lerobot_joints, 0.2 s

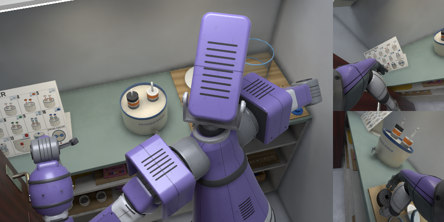R joints 8 71 -37 129 14 -43 51, 314 -238 35, 0 0 -100, 95 31 0, 56, tips 15 11 124, 24 82 126, 6 82 126, -10 40 66. L joints 21 60 24 127 63 -96 21, 392 376 312, 0 0 -100, -100 0 0, 96, tips 15 12 123, 21 -106 124, 4 -106 125, -13 -107 122. Torso joints 497. Base. Camera -337 417 1307, 51 -36 -78, -61 -80 -3
{"right_j1.pos": 7.7, "right_j2.pos": 70.6, "right_j3.pos": -37.1, "right_j4.pos": 128.5, "right_j5.pos": 13.7, "right_j6.pos": -42.7, "right_j7.pos": 51.1, "right_grip.pos": 58, "right_thumb_x.pos": 15.0, "right_thumb_y.pos": 11.2, "right_thumb_z.pos": 124.3, "right_index_x.pos": 23.9, "right_index_y.pos": 82.0, "right_index_z.pos": 125.7, "right_middle_x.pos": 5.9, "right_middle_y.pos": 82.4, "right_middle_z.pos": 125.7, "right_ring_x.pos": -9.8, "right_ring_y.pos": 40.4, "right_ring_z.pos": 66.0, "left_j1.pos": 21.0, "left_j2.pos": 60.4, "left_j3.pos": 24.4, "left_j4.pos": 126.8, "left_j5.pos": 63.3, "left_j6.pos": -95.5, "left_j7.pos": 21.0, "left_grip.pos": 100, "left_thumb_x.pos": 15.0, "left_thumb_y.pos": 12.0, "left_thumb_z.pos": 123.1, "left_index_x.pos": 21.1, "left_index_y.pos": -105.6, "left_index_z.pos": 124.2, "left_middle_x.pos": 4.0, "left_middle_y.pos": -106.2, "left_middle_z.pos": 125.3, "left_ring_x.pos": -12.6, "left_ring_y.pos": -106.9, "left_ring_z.pos": 121.5, "t1.pos": 497.1, "forward.pos": 0.0, "left.pos": 0.0, "turn_left.pos": 0.0}

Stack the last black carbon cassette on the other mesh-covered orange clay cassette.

{"right_j1.pos": 7.7, "right_j2.pos": 69.5, "right_j3.pos": -37.5, "right_j4.pos": 127.4, "right_j5.pos": 13.1, "right_j6.pos": -42.5, "right_j7.pos": 50.5, "right_grip.pos": 45, "right_thumb_x.pos": 15.0, "right_thumb_y.pos": 20.2, "right_thumb_z.pos": 124.3, "right_index_x.pos": 23.9, "right_index_y.pos": 74.0, "right_index_z.pos": 125.7, "right_middle_x.pos": 5.9, "right_middle_y.pos": 73.4, "right_middle_z.pos": 125.7, "right_ring_x.pos": -9.8, "right_ring_y.pos": 40.5, "right_ring_z.pos": 66.4, "left_j1.pos": 21.0, "left_j2.pos": 60.3, "left_j3.pos": 24.5, "left_j4.pos": 126.8, "left_j5.pos": 63.3, "left_j6.pos": -95.6, "left_j7.pos": 21.0, "left_grip.pos": 100, "left_thumb_x.pos": 15.0, "left_thumb_y.pos": 12.0, "left_thumb_z.pos": 123.1, "left_index_x.pos": 21.1, "left_index_y.pos": -105.6, "left_index_z.pos": 124.2, "left_middle_x.pos": 4.0, "left_middle_y.pos": -106.2, "left_middle_z.pos": 125.3, "left_ring_x.pos": -12.6, "left_ring_y.pos": -106.9, "left_ring_z.pos": 121.5, "t1.pos": 497.2, "forward.pos": 0.0, "left.pos": 0.0, "turn_left.pos": 0.0}
